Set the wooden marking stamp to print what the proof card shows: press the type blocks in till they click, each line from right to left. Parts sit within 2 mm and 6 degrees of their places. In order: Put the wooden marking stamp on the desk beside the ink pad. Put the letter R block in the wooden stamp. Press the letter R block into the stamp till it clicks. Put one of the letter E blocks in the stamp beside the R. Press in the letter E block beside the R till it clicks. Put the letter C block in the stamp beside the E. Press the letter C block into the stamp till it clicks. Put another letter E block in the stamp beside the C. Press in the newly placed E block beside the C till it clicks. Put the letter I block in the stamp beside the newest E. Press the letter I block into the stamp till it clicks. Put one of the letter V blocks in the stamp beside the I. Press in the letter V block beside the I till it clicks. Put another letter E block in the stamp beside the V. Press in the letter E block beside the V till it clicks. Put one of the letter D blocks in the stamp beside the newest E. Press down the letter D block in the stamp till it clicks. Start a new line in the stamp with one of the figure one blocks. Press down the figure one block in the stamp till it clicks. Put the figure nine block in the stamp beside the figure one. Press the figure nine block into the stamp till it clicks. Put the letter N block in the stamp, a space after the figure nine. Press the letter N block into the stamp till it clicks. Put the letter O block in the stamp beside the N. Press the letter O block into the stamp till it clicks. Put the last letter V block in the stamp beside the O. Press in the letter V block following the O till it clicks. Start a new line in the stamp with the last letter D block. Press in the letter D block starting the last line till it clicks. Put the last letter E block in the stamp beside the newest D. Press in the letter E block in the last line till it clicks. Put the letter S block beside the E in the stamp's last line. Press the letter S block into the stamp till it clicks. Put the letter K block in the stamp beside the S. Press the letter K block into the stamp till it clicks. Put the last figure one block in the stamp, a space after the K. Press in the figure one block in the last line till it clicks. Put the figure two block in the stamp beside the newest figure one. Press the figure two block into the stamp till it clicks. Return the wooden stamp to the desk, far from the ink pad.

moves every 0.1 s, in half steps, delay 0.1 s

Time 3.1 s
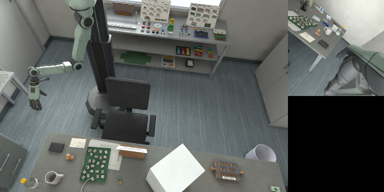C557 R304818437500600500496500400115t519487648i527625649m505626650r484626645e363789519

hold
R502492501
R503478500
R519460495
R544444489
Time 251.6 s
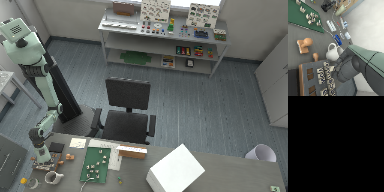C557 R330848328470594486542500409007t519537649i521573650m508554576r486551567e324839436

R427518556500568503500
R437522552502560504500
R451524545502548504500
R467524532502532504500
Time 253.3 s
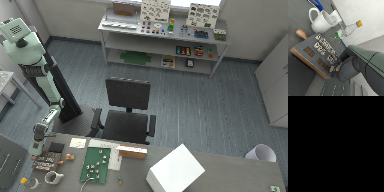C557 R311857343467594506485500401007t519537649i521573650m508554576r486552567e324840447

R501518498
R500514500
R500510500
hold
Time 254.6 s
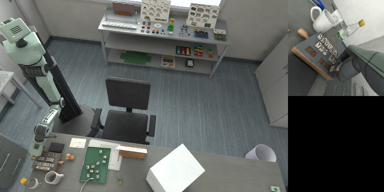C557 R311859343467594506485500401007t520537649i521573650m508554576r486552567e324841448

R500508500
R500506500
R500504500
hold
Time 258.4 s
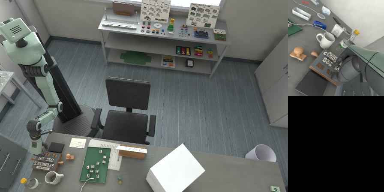C557 R333844341500600508491508401014t519533649i520580651m508552589r487548579e326838432

R616492455497490497500
R614496453496490499500
R614498453496490499500
R616500455497490497500
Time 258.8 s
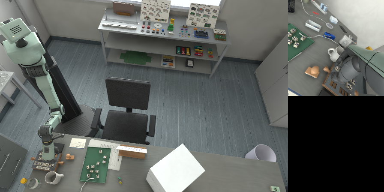C557 R358842331499600506498506400014t519533649i520580651m508552589r487548579e335834422

R616504455497490497500
R614508453496490499500
R613510452496490499500
R612512454494490498500
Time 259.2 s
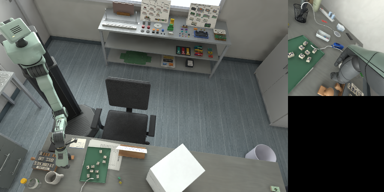C557 R384843321499600505506505400014t519533649i520580651m508552589r487548579e346828413

R613516455494490498500
R613520455495490496500
R609526454495490496500
R602530456496490499500
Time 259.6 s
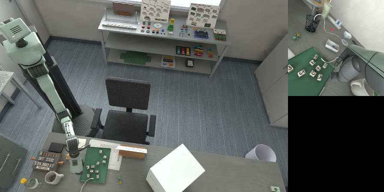C557 R409847311499600502513502401014t519533649i520580651m508552589r487548579e358819405

R586534464496492499500
R567534471495494496500
R539530483
R518522491
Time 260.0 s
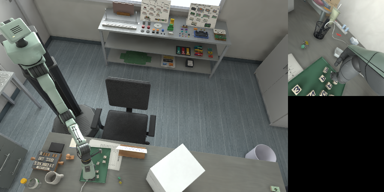C557 R427854304499600501519501402014t519533649i520580651m508552589r487548579e366811400

R504514495
hold
hold
hold
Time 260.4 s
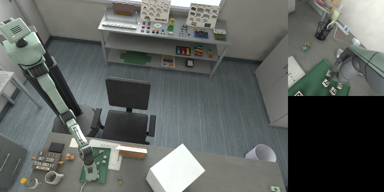C557 R428856303500600500519500402014t519533649i520580651m508552589r487548579e366811400

hold
R496504499500496500500
R493506497500490500500
R493510497500482500500
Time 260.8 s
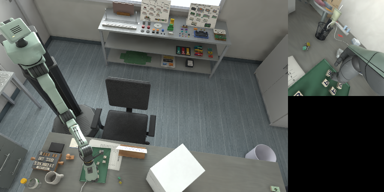C557 R427857303500600500521500402014t519533649i520580651m508552589r487548579e365812400

R494514498500476500500
R496520499500474500500
R498524499500476500500
R500532500500484500500
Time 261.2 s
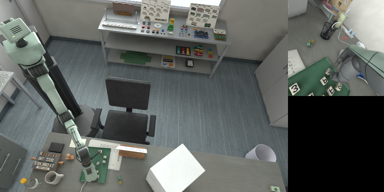C557 R426861302500600500538500407014t519533649i520580651m508552589r487548579e362813399

R500536500
R498528499
R500518500500502500500
R502508501500514500500
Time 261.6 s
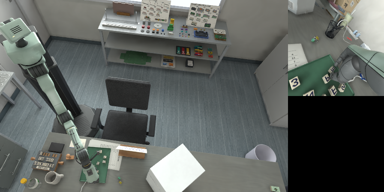C557 R426867302500600500542500409014t519533649i520580651m508552589r487548579e362813399

R506502502500528500500
R507498503500532500500
R506498502500528500500
R503498500498516499500
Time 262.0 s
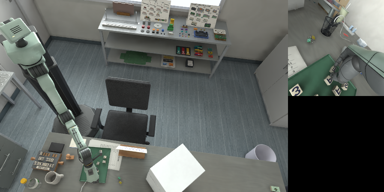C557 R427868303500600500524500403014t519533649i520580651m508552589r487548579e365812400

hold
hold
hold
Rt500504500i501494500
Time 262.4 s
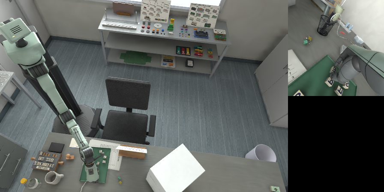C557 R428867303500600500520500402014t519533649i520580651m508552589r487548579e365812401

Rt500505500i501493500
Rt500505500i501493500
R500500500t500502500i500497500
Rt501505499i501494498
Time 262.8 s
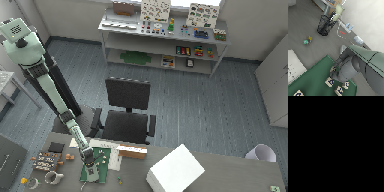C557 R428867303500600500520500402008t519536649i521575651m508552589r487548579e365812401

Rt501510497i502489496m500500497r500500497
Rt501514496i502486495m500500496r500500496
hold
Rm500500496r500500497
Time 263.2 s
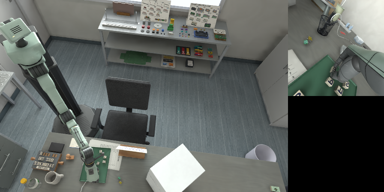C557 R428868303500600500520500402007t519537649i521573650m508553586r487548576e365812401

Rm500500496r500500497
R500494500m500500496r500500497
R500480500m500500496r500501497
R488460506502502501500m500500496r500501497
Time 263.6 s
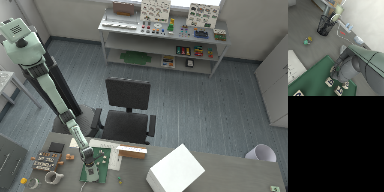C557 R428867303500600500520500402007t519537649i521573650m508553582r487548573e365812401

R467438512500504500500
R442434521500504500500m500500497r500501497
R421446529502506501500
R405458532502508501500t502514496m500501498r500501498
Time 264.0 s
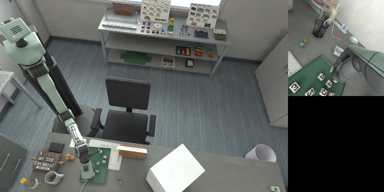C557 R416853307500600499516499401007t519537649i521573650m509553577r487550569e359818405

R397468535502510501500
R389474539502510501500t502513496r500502499
R385480541502510501500
R383486540502510501500
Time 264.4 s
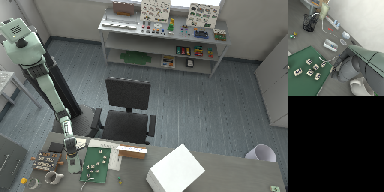C557 R393846315501600499509499400007t519537649i521573650m509554576r487552567e348827413

R382490541503510503500
R382494541503512503500
R382498541502512501500
R382500541502510501500
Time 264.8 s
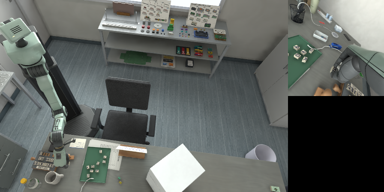C557 R368845324501600499501499400007t519537648i521573650m509554576r487552567e336834422

R382504541502510501500
R383508540502510501500
R382512541502512504500
R385516541500512503500
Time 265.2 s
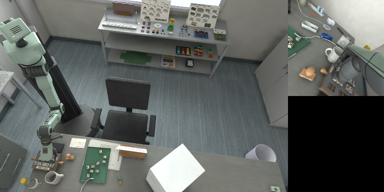C557 R342846333501600500493500400007t519537648i521573650m509554576r487552567e327838433

R388522541502510501500
R397526538502508501500
R417530530502508501500
R438532522500506503500
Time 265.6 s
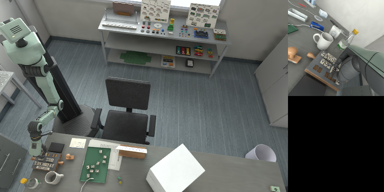C557 R320851341501600500487500401007t519537648i521573650m509554576r487552567e322840444

R464528512500504503500
R485522506
hold
hold
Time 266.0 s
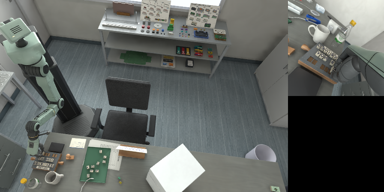C557 R315856343500600500485500401007t519537648i521573650m509554576r487552567e322841448

R500500500
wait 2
R500506500
R503512500500502500500
R503516500
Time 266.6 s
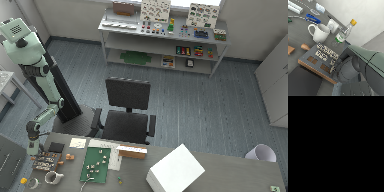C557 R315857343500600500484500401007t519537648i521573650m509554576r487552567e322841449

R500516500
R500514500
R500508500
hold
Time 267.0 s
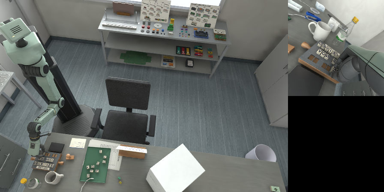C557 R316860343500600500484500401007t519537648i521573650m509554576r487552567e322841450

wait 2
R500502500t501507498i501494498
Rt500501500i500499500
R500500503t500499500i500501500
R500498503
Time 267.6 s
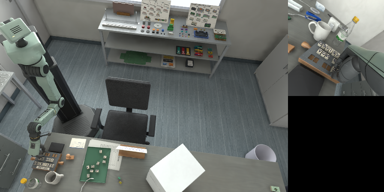C557 R316860343500600500484500401009t519535649i521573650m509554576r487552567e322841450

R500498503t500499500i500501500
R500496503i500501500
R500488503t500497500i499503500
R502482501t500498500i499503500
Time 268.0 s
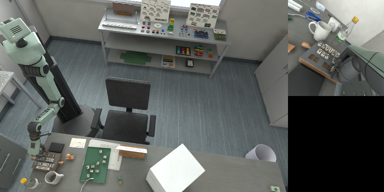C557 R316860343500600500484500401011t519535649i521576650m509554576r487552567e322841450

R500478503503500500500
R501480506508500499500i500502500m500500502r500498505
R503488512512500497500m500499508r500498506
R504496521515500497500m500499506r500499506
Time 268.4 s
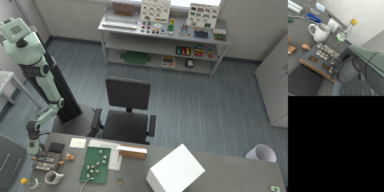C557 R316855345500600504484504401014t519533649i520579650m509554577r487551570e322840447

R502502520m500497506r500499507
R502508514m499498505r500499506
R501514508503500500500r500499505
R500516503504500498500r500499502
